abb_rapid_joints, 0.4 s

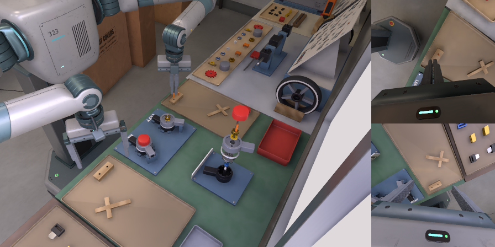R joints 106 51 -101 125 -81 86 -70, 488 -238 948, 0 0 -100, -60 -80 0, 128. L joints 97 50 -105 137 86 -80 -146, 425 219 862, 0 0 -100, 80 61 0, 4. Torso joints 636. Base. Camera 941 -518 1642, -35 58 -74, 83 55 4
T_ROB_R: MoveAbsJ [106.3,50.8,-100.6,125.4,-80.8,85.8,-69.9], vmax, fine, tool0;
T_ROB_R: g_MoveTo 128.0;
T_ROB_L: MoveAbsJ [97.3,50.1,-104.8,136.8,86.4,-80.4,-146.3], vmax, fine, tool0;
T_ROB_L: g_MoveTo 3.6;
Set_torso [635.5];
Set_base [0.0,0.0,0.0];

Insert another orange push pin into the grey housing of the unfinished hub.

T_ROB_R: MoveAbsJ [106.2,50.8,-100.6,125.3,-80.8,85.7,-70.0], vmax, fine, tool0;
T_ROB_L: MoveAbsJ [102.6,41.4,-100.6,130.6,95.6,-82.3,-150.5], vmax, fine, tool0;
T_ROB_L: g_MoveTo 0.5;
